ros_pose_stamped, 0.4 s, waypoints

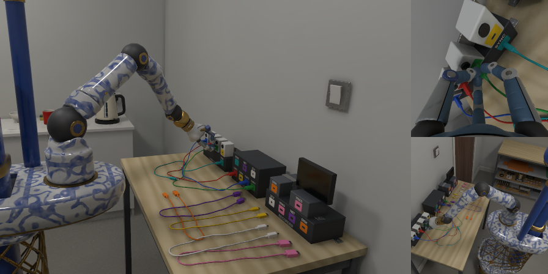R 668 268 92, 74 -2 -67, -67 2 -74, 4, tips 0 -5 143, 12 3 146, -12 3 146. Base. Camera 59 -1051 547, 38 88 -27, 92 -39 4
pose: {position: {x: 0.6677, y: 0.2683, z: 0.0916}, orientation: {x: -0.638, y: 0.654, z: -0.291, w: 0.283}}
gripper: {position: 0.0044}
thumb: {thumb_x: 0.0000, thumb_y: -0.0052, thumb_z: 0.1431}
index: {index_x: 0.0124, index_y: 0.0029, index_z: 0.1456}
middle: {middle_x: -0.0124, middle_y: 0.0029, middle_z: 0.1455}
base: {forward: 0.0000, left: 0.0000, turn_left: 0.000}

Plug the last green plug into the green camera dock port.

pose: {position: {x: 0.6688, y: 0.2685, z: 0.0913}, orientation: {x: -0.641, y: 0.656, z: -0.287, w: 0.277}}
gripper: {position: 0.0066}
thumb: {thumb_x: 0.0000, thumb_y: -0.0057, thumb_z: 0.1434}
index: {index_x: 0.0138, index_y: 0.0042, index_z: 0.1457}
middle: {middle_x: -0.0137, middle_y: 0.0039, middle_z: 0.1456}
base: {forward: -0.0002, left: 0.0000, turn_left: 0.000}
